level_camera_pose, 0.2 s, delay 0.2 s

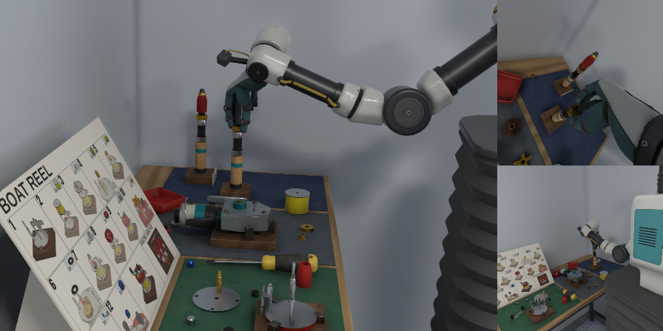R -8 353 1404, 0 100 0, -47 0 88, 30, tips 15 25 124, 24 69 125, 6 69 126, -10 40 64, -22 40 57. Base. Camera 1334, 1 31 95, 100 -4 0
R498588601500600500453500588030t500500500i500500500m500500500r500500500l500500500 B500500500

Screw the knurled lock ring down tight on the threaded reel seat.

R498588601500600500402500518030r500500501l501500502
